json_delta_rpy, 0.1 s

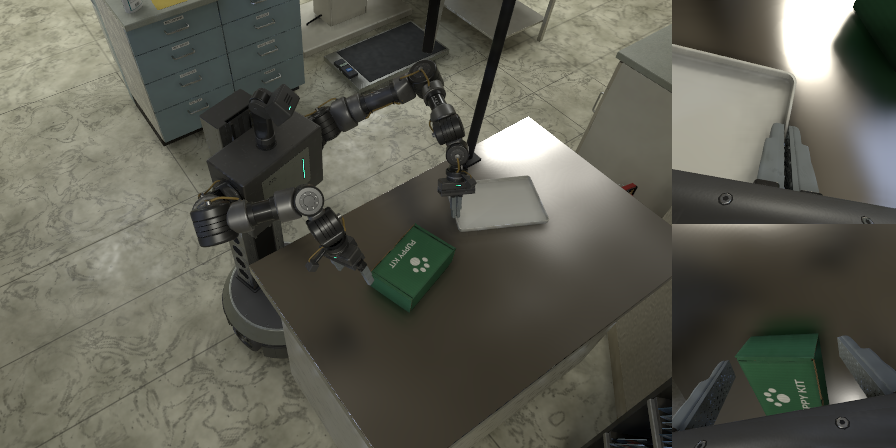R 571 -176 164, 32 19 -93, -94 -1 -33, 100. L 619 286 21, 36 -33 -87, -66 -75 0, 3. Base. Camera 1059 -792 1423, -40 45 -80, 75 66 -1

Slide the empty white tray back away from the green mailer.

{"left": {"position": {"x": 16.3, "y": 8.9, "z": -0.2}, "rotation": {"roll": 0.0, "pitch": 0.0, "yaw": 2.6}, "grip": 0.00}}
